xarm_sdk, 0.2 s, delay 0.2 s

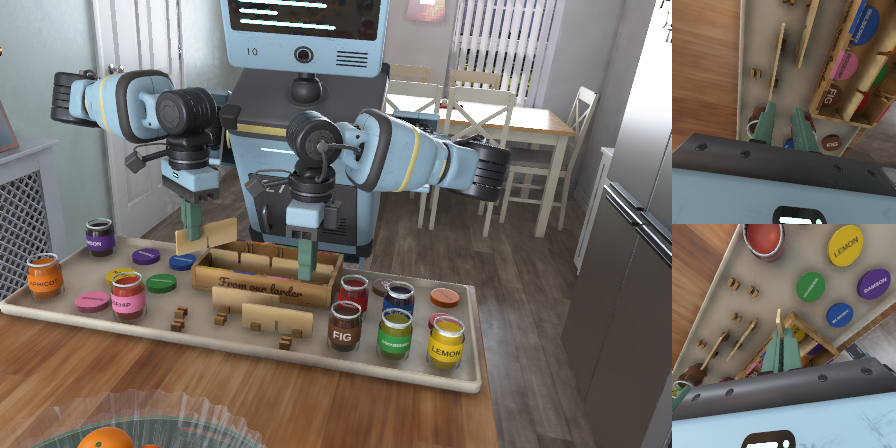R 495 -105 1030, 1 1 -100, -61 -79 -1, 3. L 545 111 1021, -1 0 -100, -100 0 1, 24. Base. Camera 1264 258 1409, -91 -14 -39, -18 98 7
right.set_servo_cartesian([495.1, -105.5, 1029.6, -179.5, -0.1, -37.6])
right.set_gripper_position(21)
left.set_servo_cartesian([544.8, 111.3, 1021.1, 179.6, 0.2, -90.0])
left.set_gripper_position(184)
base.move(0.0, 0.0, 0.0)

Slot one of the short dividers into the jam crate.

right.set_servo_cartesian([453.8, -65.0, 1027.0, -179.9, 0.0, -7.9])
right.set_gripper_position(1)
left.set_servo_cartesian([567.5, 100.4, 1005.6, 180.0, 0.1, -90.0])
